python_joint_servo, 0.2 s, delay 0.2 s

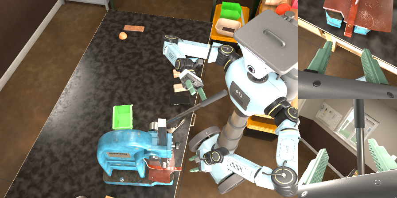R joints 95 48 -64 122 -94 14 -27, 387 -1 629, 27 95 17, 58 -31 75, 71. L joints 103 44 -125 119 -131 41 -112, 474 134 175, 50 -32 -80, -50 -87 3, 52. Torso joints 518. Camera 797 441 1537, -20 -50 -84, -87 48 -8
right.servo_j([1.656, 0.832, -1.119, 2.138, -1.644, 0.239, -0.478])
right.gripper.move(0.071)
left.servo_j([1.800, 0.771, -2.173, 2.084, -2.292, 0.708, -1.958])
left.gripper.move(0.052)
torso.move(0.518)

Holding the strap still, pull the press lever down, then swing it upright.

right.servo_j([1.452, 0.632, -0.846, 2.186, -2.266, 0.457, 0.059])
left.servo_j([1.668, 0.755, -2.145, 2.023, -2.479, 0.667, -1.905])
torso.move(0.519)
